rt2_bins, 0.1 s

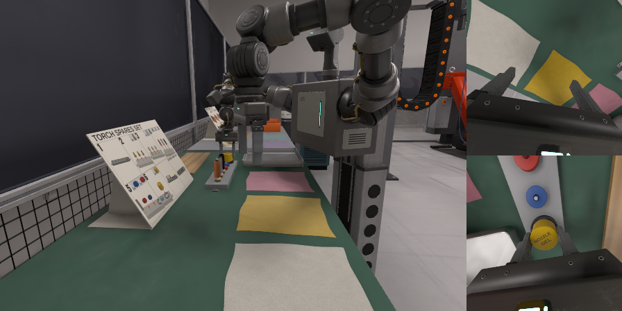R 426 -279 62, 0 1 -100, 95 -32 0, 48. L 504 384 216, 0 0 -100, 0 -100 0, 110. Base. Camera 667 945 349, -21 -95 -23, -97 22 -3

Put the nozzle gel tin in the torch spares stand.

0 128 128 126 128 128 128 165 128 128 128 128 128 128 0 128 128 128
